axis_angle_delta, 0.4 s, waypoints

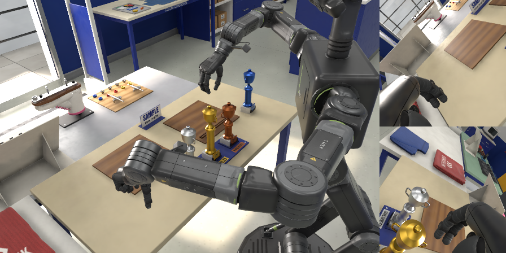R 385 -153 318, 4 5 -100, 71 70 7, 25, tips 15 27 124, 24 67 126, 7 67 125, -10 41 66, -21 39 59. L 518 398 296, 0 1 -100, -70 71 0, 65, tips 15 -7 124, 24 -87 126, 6 -87 125, -10 -40 66, -21 -39 60. Base. Camera 259 957 926, 16 -80 -58, -99 -16 -6

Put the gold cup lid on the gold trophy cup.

right position: -0.6 -9.6 5.3; rotation: -0.78 0.62 -0.02 2.5; gripper: 2.5; thumb: 0.0 0.0 0.0; ring: 0.0 0.0 -0.1; little: 0.0 0.0 0.0
left position: 0.0 -0.1 0.1; rotation: 1.00 -0.06 -0.02 0.1; gripper: 6.5; thumb: 0.0 0.0 0.0; index: 0.0 -0.1 0.0; middle: 0.0 0.0 0.0; ring: 0.0 0.0 -0.1; little: 0.1 0.0 -0.1
base: 0.0 0.0 0.0
